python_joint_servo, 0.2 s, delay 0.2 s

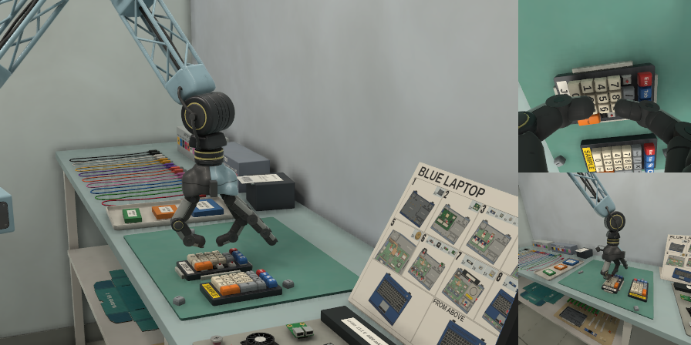R joints 3 35 -41 119 36 39 -45, 516 -327 57, 0 0 -100, 92 -38 0, 21, tips 0 -24 158, 30 124 157, 0 21 160, -30 124 157. Torso joints 438. Camera -206 -1581 561, 54 81 -24, 83 -56 -1
arm.servo_j([0.051, 0.609, -0.708, 2.072, 0.629, 0.687, -0.781])
arm.gripper.move(0.021)
arm.move_thumb(0.000, -0.024, 0.158)
arm.move_index(0.030, 0.124, 0.157)
arm.move_middle(0.000, 0.021, 0.160)
arm.move_ring(-0.030, 0.124, 0.157)
torso.move(0.438)

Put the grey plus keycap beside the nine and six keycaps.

arm.servo_j([-0.223, 0.627, -0.866, 2.123, 0.736, 0.729, -0.136])
arm.gripper.move(0.022)
arm.move_thumb(0.000, -0.023, 0.158)
arm.move_index(0.030, 0.124, 0.158)
arm.move_ring(-0.030, 0.125, 0.157)
